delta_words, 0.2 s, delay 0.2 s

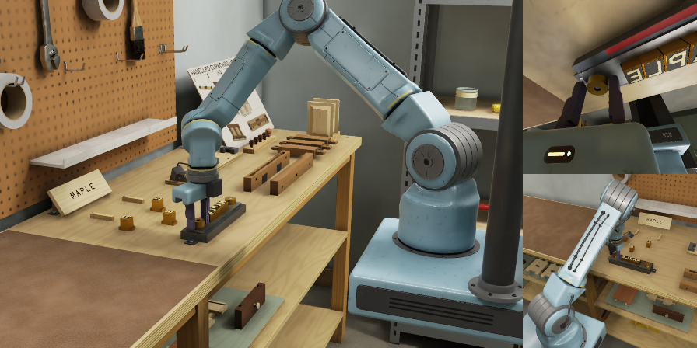R -121 510 1394, 1 100 -1, 57 0 82, 35. Base. Camera 551, 0 28 96, 100 -1 0

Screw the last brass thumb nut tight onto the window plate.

R left 7 away 3 ccw 24 B500500500
